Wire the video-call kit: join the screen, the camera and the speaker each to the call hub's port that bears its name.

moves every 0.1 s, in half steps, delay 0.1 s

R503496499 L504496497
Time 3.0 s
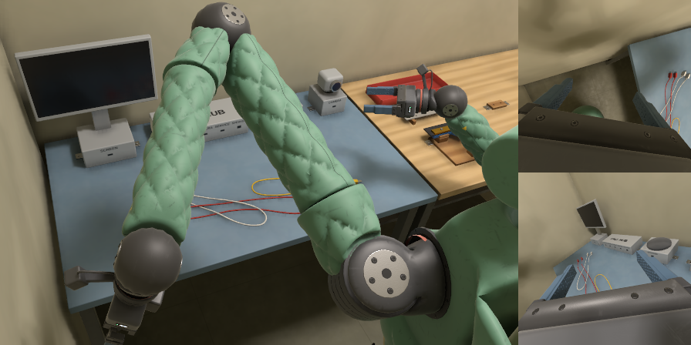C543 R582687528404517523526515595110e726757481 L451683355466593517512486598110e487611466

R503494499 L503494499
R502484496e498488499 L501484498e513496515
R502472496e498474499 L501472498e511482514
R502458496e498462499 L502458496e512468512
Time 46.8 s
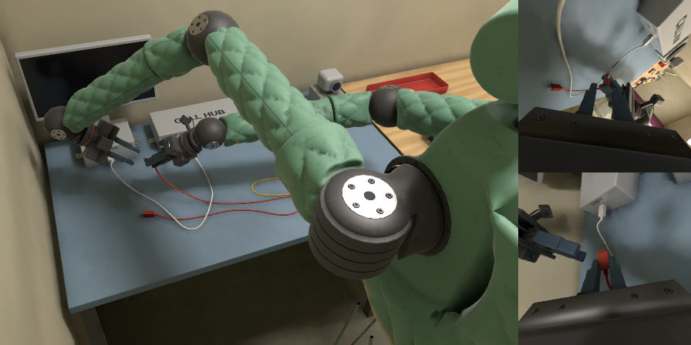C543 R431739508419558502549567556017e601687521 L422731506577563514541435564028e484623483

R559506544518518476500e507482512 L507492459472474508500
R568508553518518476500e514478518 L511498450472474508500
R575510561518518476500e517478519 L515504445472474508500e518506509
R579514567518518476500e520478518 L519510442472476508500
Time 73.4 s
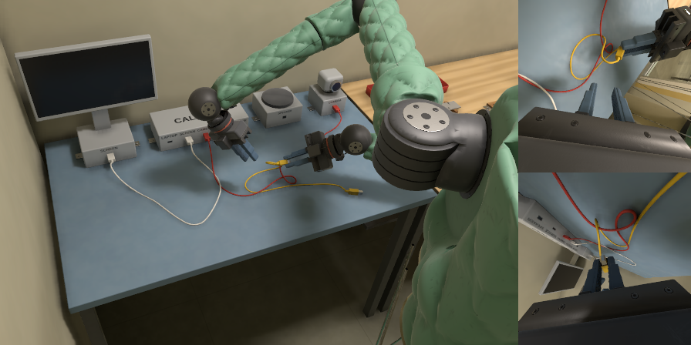C543 R528739516413550508528561426013e697728480 L505728507558581497570448451028e580627545

R458492495525484521500e478476523 L525514526
R477494498520486518500 L522516515499500497500
R491494496513492511500 L516512503
R497494496506496505500
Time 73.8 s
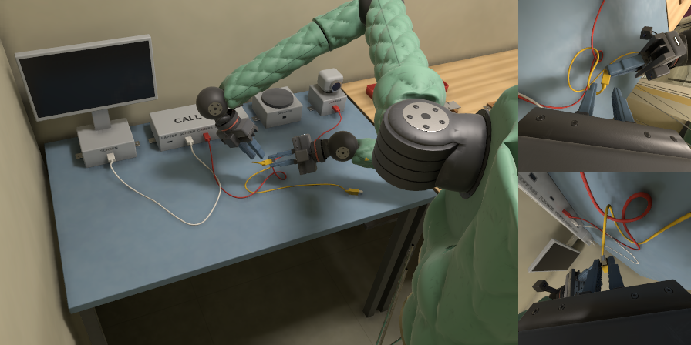C543 R518738516407535505526577442013e692725484 L510732512560580496569445453028e584628545

R500494496
R502496496
hold
hold
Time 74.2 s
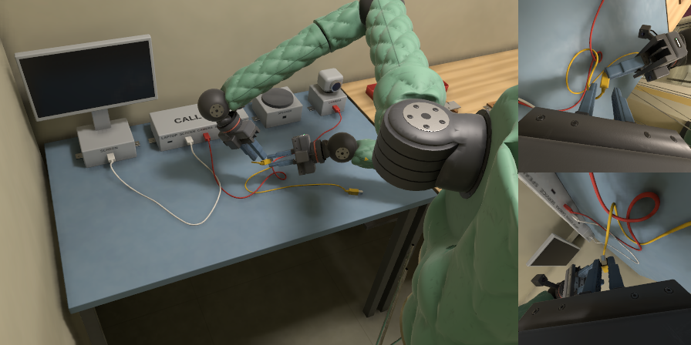C543 R518738516406533504525579444013e692724484 L511733512561579496569445453028e584629545

R502496496
R501496494
hold
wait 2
R502496496 L512512497
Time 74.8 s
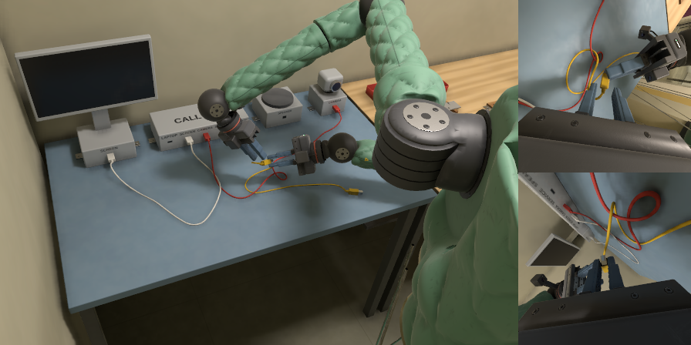C543 R518738516406533504525579444013e692724484 L511733512560580496569445453028e584629545

L524526496
L527528495498502499500
L520520496
L511510496
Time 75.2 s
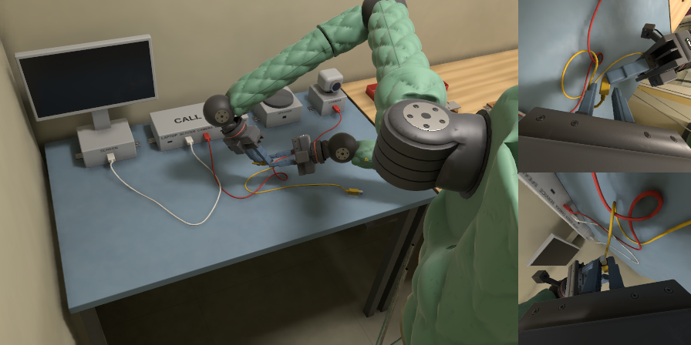C543 R518738516406533504525579444013e692724484 L515738512561579494568444453028e587631544

hold
hold
L501496498503500499472
hold
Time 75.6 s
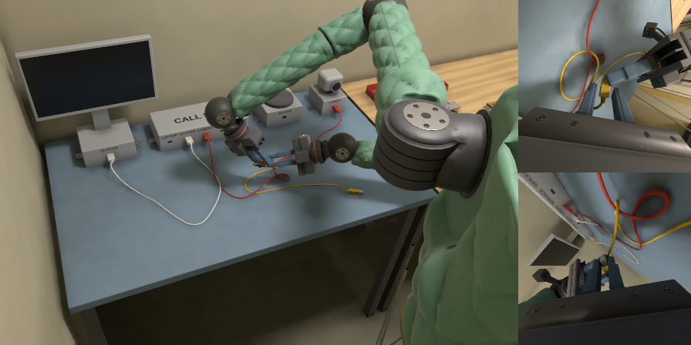C543 R518738516406533504525579444013e692724484 L516739512561579494568444452028e587632544

L502496496500500500500
hold
R502496496500500500517
hold
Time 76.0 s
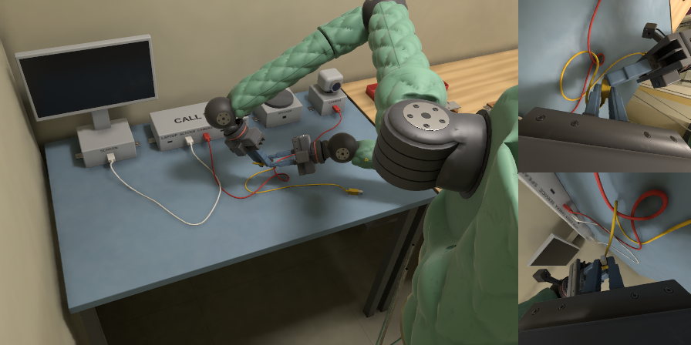C543 R518738515406533504525579444013e692724484 L516739512561579495568444452015e587632544

hold
hold
R504494495
R525484490
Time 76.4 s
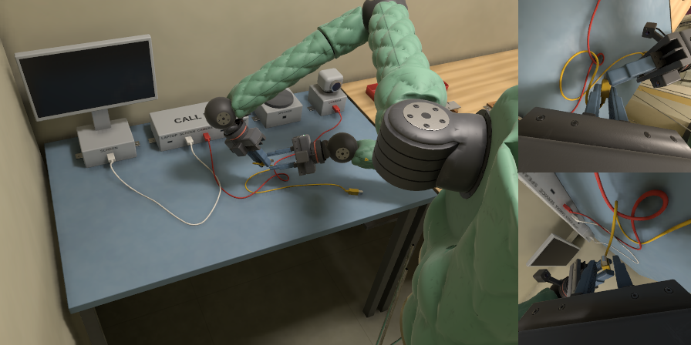C543 R518738515406533504525579444030e692724484 L516739512561579495568444452015e587632544

R545472484e540496504 L501496498502498501500
R547466485495502496500e537498502 L501498503503492504500
R534464490488506492500e516500499 L499500506505484509500
R536462490482510487500e513502495 L495502515509476513500
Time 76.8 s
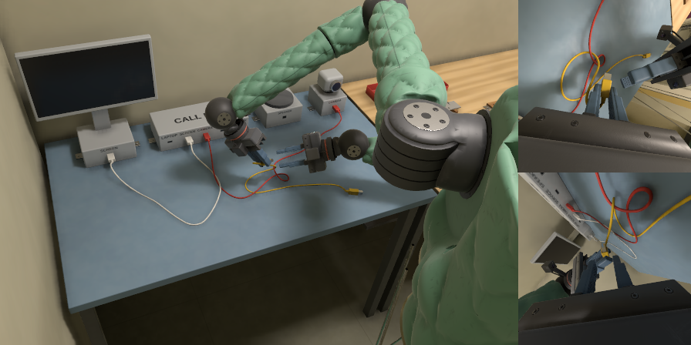C543 R525733513407535504526577442030e699725483 L516739513560580498571446454015e587631544

R547460489479514483500e521500497 L491504524512470517500
R562462490477514482500e533498500 L491506533512468517500
R573470491477514482500e541496502 L489508541512468517500
R583478493477514482500e548494501 L487510549511468519500
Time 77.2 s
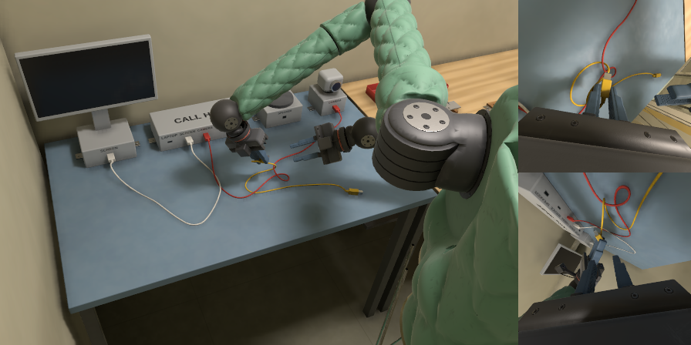C543 R536726512412547507528564428030e704726481 L514741519549586516585458467015e588628544

R586484492476514484500e554492499 L486512553511468519500
R588492491476514484500e559490497 L485512559511468519500
R591500491477514482500e560490495 L481514562512470517500
R589508490477512482500e559492493 L481514562512470517500
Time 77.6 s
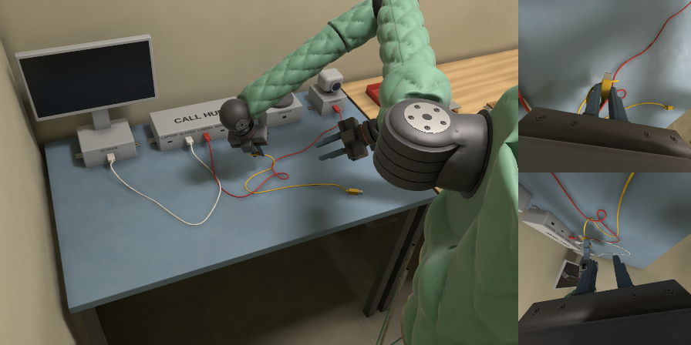C543 R555723511419558507526547416030e716726480 L511744531532589532595471485015e592625544

R589516490477512482500e561492489 L479516563514468518500
R587524491476514482500e560492487 L480514566513468519500
R584532492476514482500e556494485 L478516565511468519500
R575540492477514482500e547498485 L479516561511468519500
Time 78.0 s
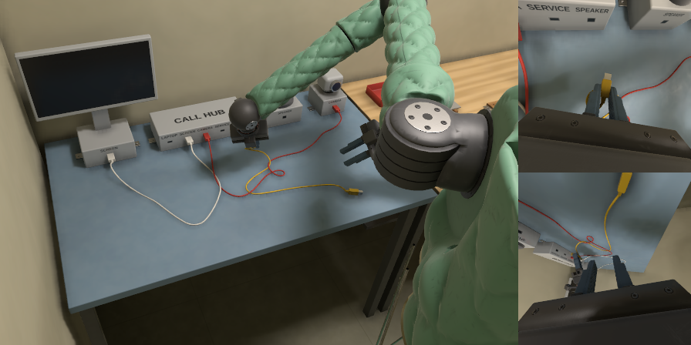C543 R573728509428569504522529407030e728724478 L506748545512588545599484506015e597624543

R566546492477514482500 L477514558513468519500
R554554493477514482500 L478514554513468519500
R541558493477512482500 L478512545512470517500
R526556492480510486500 L483508536511474514500e529522494
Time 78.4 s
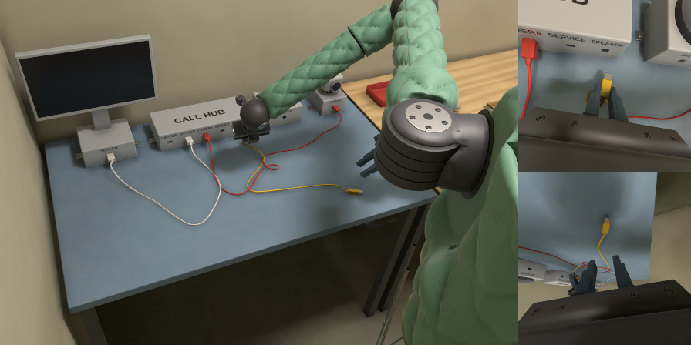C543 R586739508437578499515510402030e737725474 L501752557489585552596495528015e604627542

R513546495486508489500 L486504524507478512500e520518494
R506524496492506494500 L493500510
R504506497 L499498502501496503500
L501496498
